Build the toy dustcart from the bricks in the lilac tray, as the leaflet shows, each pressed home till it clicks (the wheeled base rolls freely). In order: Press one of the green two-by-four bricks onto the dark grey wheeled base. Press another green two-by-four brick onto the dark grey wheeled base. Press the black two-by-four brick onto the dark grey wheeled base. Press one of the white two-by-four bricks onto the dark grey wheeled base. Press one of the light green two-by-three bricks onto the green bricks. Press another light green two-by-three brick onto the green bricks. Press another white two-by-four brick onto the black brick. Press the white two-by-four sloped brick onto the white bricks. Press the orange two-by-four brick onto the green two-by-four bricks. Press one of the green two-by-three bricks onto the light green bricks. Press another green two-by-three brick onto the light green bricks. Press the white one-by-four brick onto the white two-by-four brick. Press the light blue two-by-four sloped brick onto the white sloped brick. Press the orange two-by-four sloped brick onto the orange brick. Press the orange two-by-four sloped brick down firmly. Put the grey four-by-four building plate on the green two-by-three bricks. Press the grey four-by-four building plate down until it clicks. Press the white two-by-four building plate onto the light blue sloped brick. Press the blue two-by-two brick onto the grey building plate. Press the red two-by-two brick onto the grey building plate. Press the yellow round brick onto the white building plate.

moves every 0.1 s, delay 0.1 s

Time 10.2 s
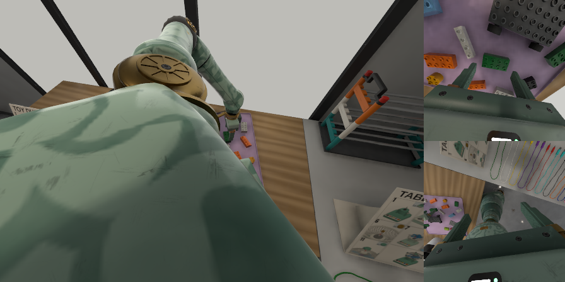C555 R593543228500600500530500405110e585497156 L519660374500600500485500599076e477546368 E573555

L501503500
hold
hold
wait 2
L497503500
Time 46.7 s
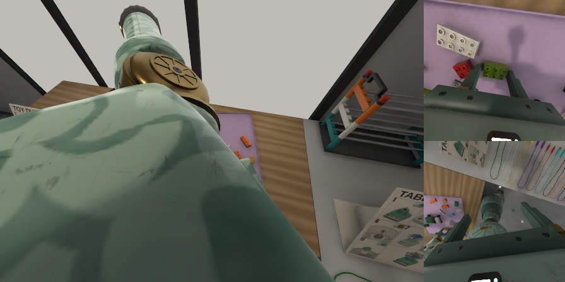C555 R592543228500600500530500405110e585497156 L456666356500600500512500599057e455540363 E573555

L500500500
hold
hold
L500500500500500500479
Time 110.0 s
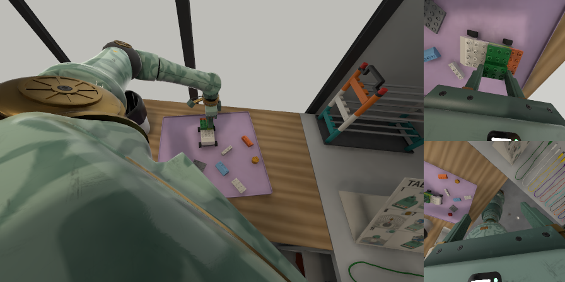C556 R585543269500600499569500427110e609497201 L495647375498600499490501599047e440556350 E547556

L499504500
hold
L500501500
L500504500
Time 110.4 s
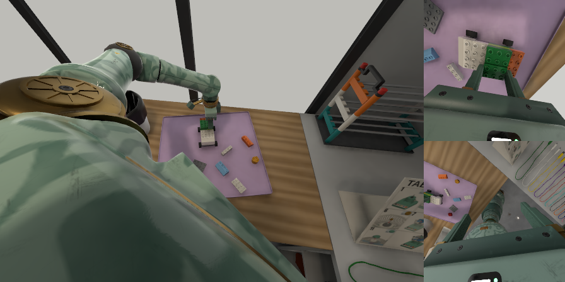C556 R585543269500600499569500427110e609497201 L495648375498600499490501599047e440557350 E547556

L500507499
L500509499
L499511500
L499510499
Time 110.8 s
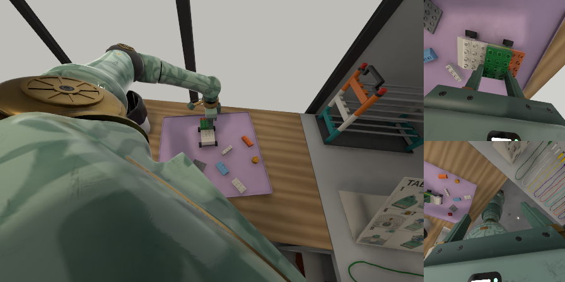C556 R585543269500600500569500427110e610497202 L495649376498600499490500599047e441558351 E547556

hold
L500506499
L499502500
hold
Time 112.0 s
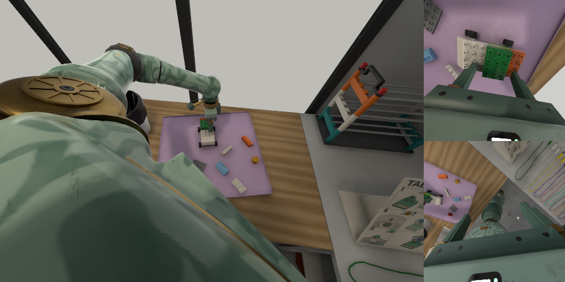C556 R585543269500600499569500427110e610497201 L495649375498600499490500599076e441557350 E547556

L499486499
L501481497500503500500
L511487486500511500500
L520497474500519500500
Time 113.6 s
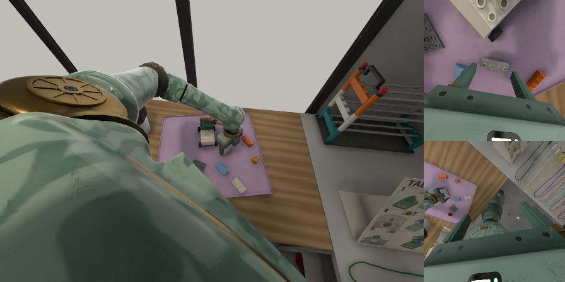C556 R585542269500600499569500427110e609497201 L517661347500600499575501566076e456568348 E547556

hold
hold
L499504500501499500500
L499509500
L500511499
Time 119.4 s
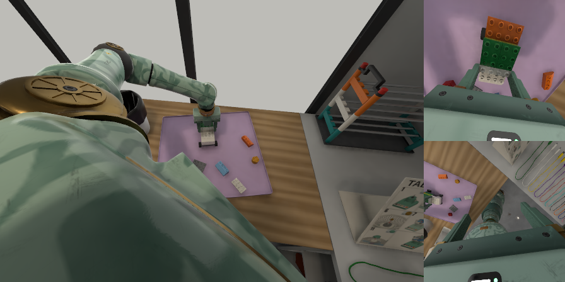C556 R585542269500600499569500427110e609497201 L492650366499600500599501511063e435556349 E547556

hold
hold
hold
hold
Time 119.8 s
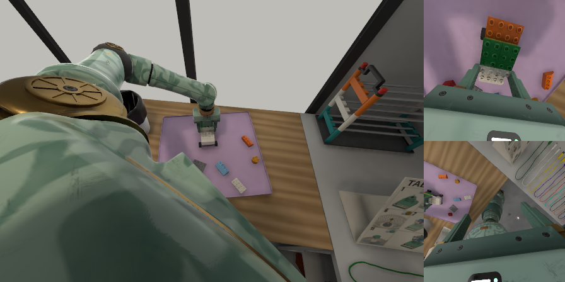C556 R585542269500600500569500427110e609497201 L492650366499600500599501511063e434556349 E547556

L500500499499500501513
hold
L500498500
L499494500e501494502
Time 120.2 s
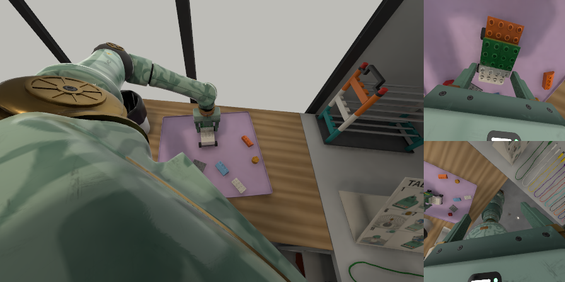C556 R585542269500600499569500427110e609497201 L492650365499600499599501511076e435556349 E547556

L499484500
L501477497500501500500
L507481483500509500500
L514490467500519500500
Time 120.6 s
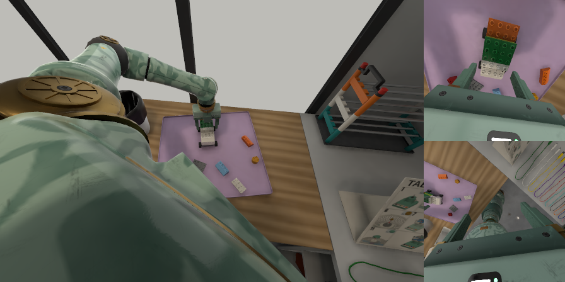C556 R585542269500600499569500427110e609497201 L493643364499600499600501509076e433553349 E547556

L518502458500528500500
L521513453500534500500
L521519452500537500500
L520521453500538499500
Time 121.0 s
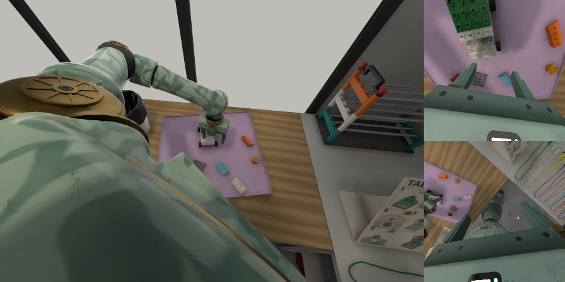C556 R585542269500600499569500427110e609497201 L501645346499600500594501465076e437556350 E547556

L520525454500537499500
L519528456500533500500
L513526469500522500500
L506521484500511499500
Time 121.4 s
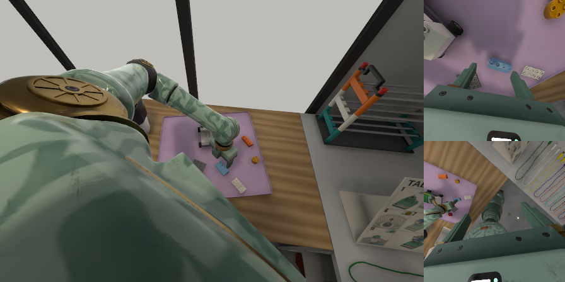C556 R585542269500600499569500427110e609497201 L509656327499600500564501423076e449566349 E547556

L502513494499504499500
L499506499
hold
hold
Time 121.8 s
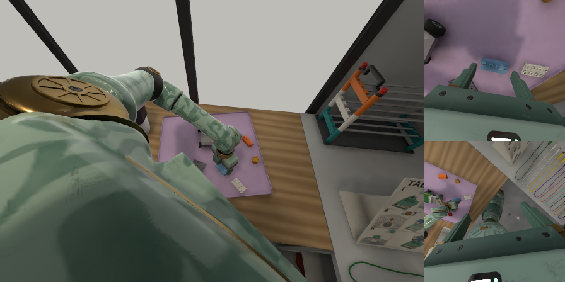C556 R585542269500600499569500427110e610497201 L510661325500600500559500419076e452570347 E547556

hold
hold
L500505500
L500510500
L500512500
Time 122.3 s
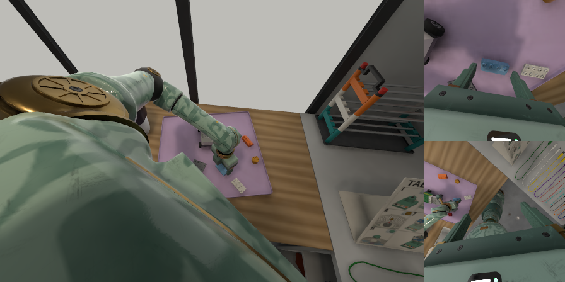C556 R585542269500600499569500427110e610497201 L510663325500600500560500420076e452571347 E547556

L500512500
L500510500
L500506500
L500502499500499500500
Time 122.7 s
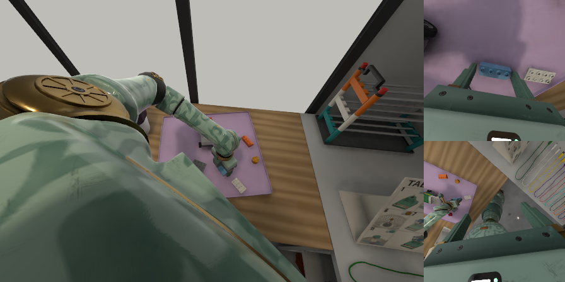C556 R585542269500600499569500427110e609497201 L510668325500600500560500420076e454573345 E547556

hold
hold
hold
L499500500500500500476
hold
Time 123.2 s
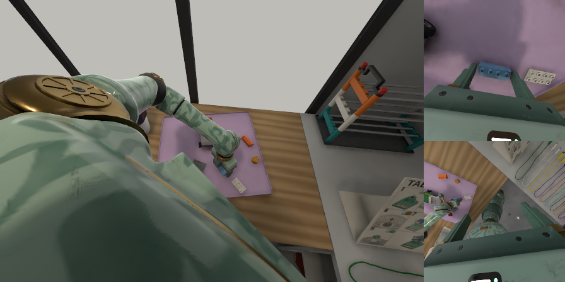C556 R585542269500600499569500427110e609497201 L510668325500600500560500420076e454574345 E547556

hold
L500499500
L500496500
L500490501501499500500
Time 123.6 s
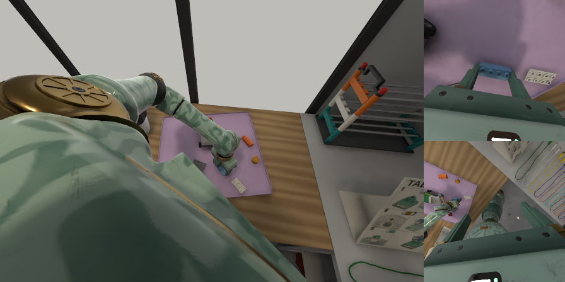C556 R585542269500600499569500427110e609497201 L510668325500600500560500420063e454574345 E547556

L497482506500494500500
L492474515500487500500
L488470525500479500500
L483469533500471500500
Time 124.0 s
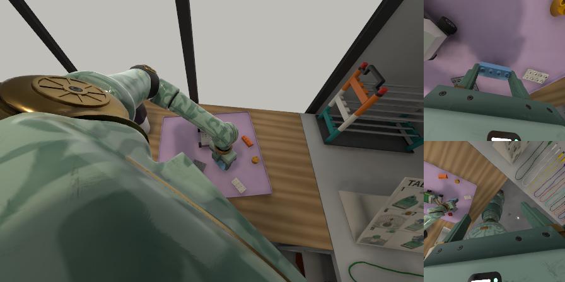C556 R585542269500600499569500427110e609497201 L508659329500600500571500429063e450569347 E547556

L481470538500466500500
L481473538500464500500
L481474539500465500500
L479474543500465500500
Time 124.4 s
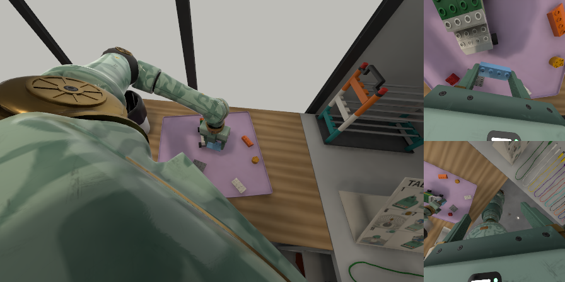C556 R585542269500600499569500427110e610497201 L500646345500600500596500473063e438559349 E547556

L481483538499472500500
L486495529500482500500
L492504517500491501500
L497507506
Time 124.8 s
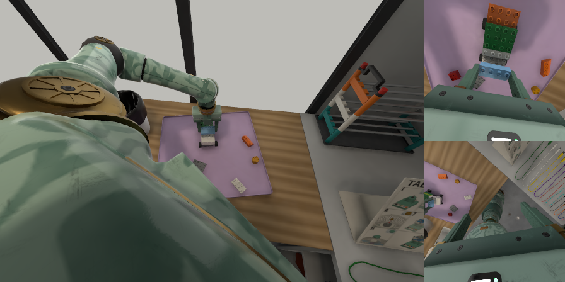C556 R585542269500600499569500427110e610497201 L493641360500600500600500509063e431552348 E547556

L499505501501499500500e502499501
L500502499
hold
hold
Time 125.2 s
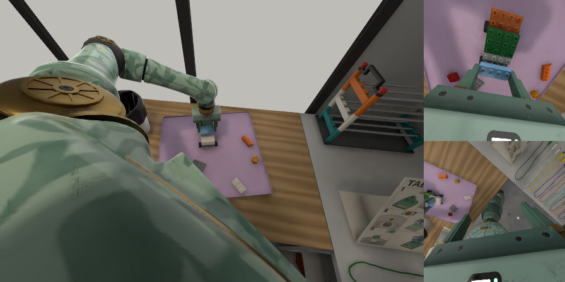C556 R585542269500600500569500427110e610497201 L492643361500600500599500511063e431553348 E547556

hold
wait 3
L500506500
L501512500499500501500
L500513501
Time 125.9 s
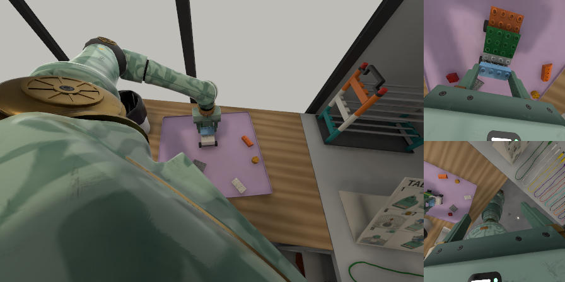C556 R585542269500600499569500427110e610497201 L493645361500600500599500511063e432553348 E547556

L500511502500500500500
L500508501
L500504500
L499502500
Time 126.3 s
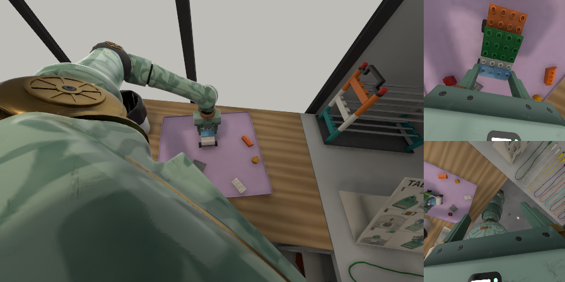C556 R585542269500600499569500427110e610497201 L493649361499600499599501511063e434556349 E547556

hold
L500503499
L500507499
L500509499
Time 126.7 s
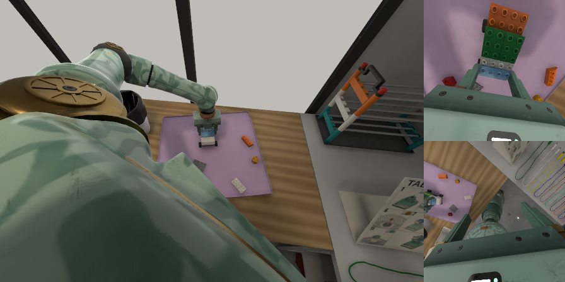C556 R585542269500600500569500427110e610497201 L493650362499600500599501511063e434556349 E547556

L500511499
L499512500
hold
L499506499
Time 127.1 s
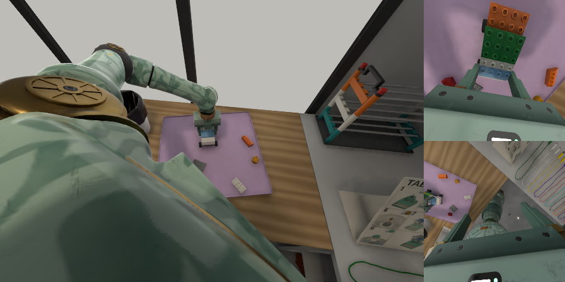C556 R585543269500600500569500427110e610497202 L493651362499600500599501511063e435557349 E547556

L500502499
L500501500
hold
hold
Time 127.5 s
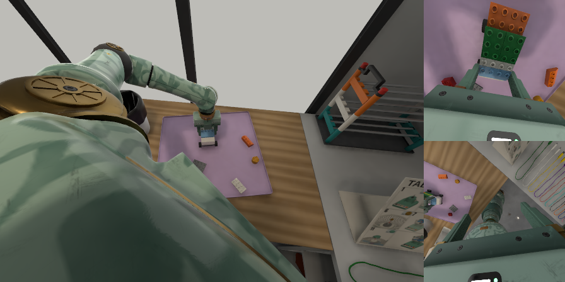C556 R585542269500600499569500427110e610497201 L493650361499600500599501511063e434556348 E547556

hold
hold
hold
hold
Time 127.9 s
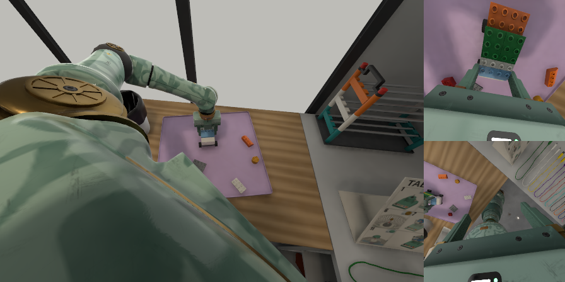C556 R585542269500600500569500427110e610497201 L493651362499600500599501511063e434556349 E547556

L500500499500500500513
hold
L500498500
L500494500
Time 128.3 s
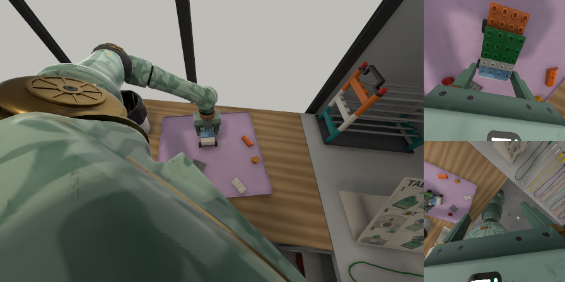C556 R585542269500600499569500427110e609497201 L493651361499600500599501511076e434556348 E547556

L500485499
L501477499
L510473500499504500500
L522475501499511500500
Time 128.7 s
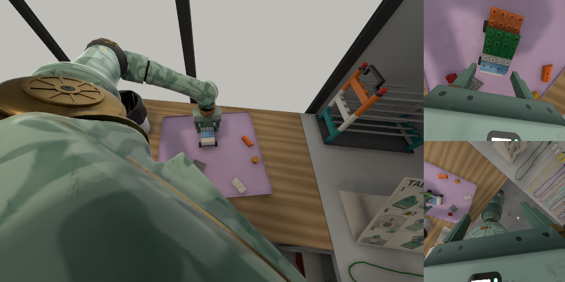C556 R585542269500600499569500427110e610497201 L493643361499600500599501510076e432554348 E547556

L537490501500520500500
L549507500500528500500
L552515500500532500500
L550517500501535500500e550517501
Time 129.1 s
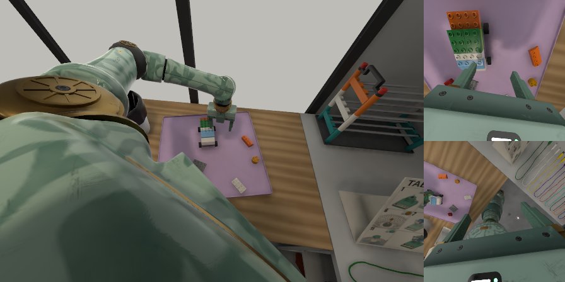C556 R585542269500600499569500427110e609497201 L510641362499600499597501477076e443556351 E547556

L548519500501536499500e549516497
L548520501501535499500
L548524501501533499500
L546528500500529499500
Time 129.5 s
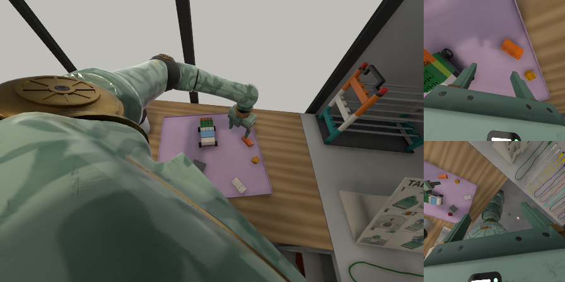C556 R585542269500600499569500427110e609497201 L532650363499600500572500431076e465564350 E547556

L531526500500519499500
L515521500501511499500
L504513500
L500507500
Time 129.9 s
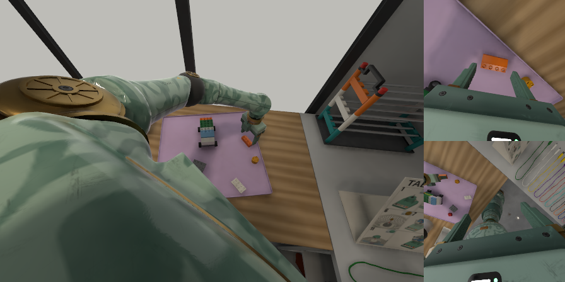C556 R585542269500600499569500427110e609497201 L543660363499600499552500415076e482571343 E547556

hold
hold
hold
hold
L500505501
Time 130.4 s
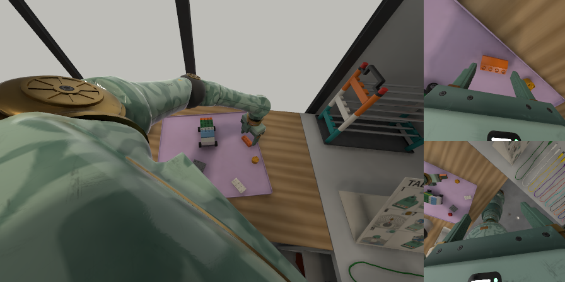C556 R585542269500600499569500427110e609497201 L543661363500600500553500415076e483572342 E547556

L499510501
L499513500
L500513499
L500509499
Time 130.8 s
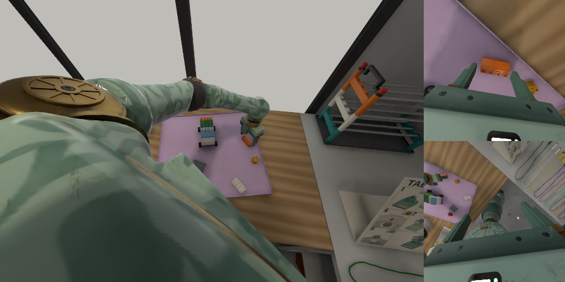C556 R585542269500600499569500427110e609497201 L543665363500600500553500415076e485574340 E547556

L500505500
L500503500
hold
hold
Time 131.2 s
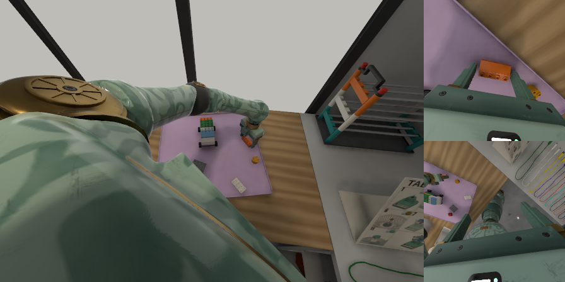C556 R585542269500600499569500427110e609497201 L543668363500600500553500415076e486576338 E547556

hold
L499499500500500500476
hold
hold
hold
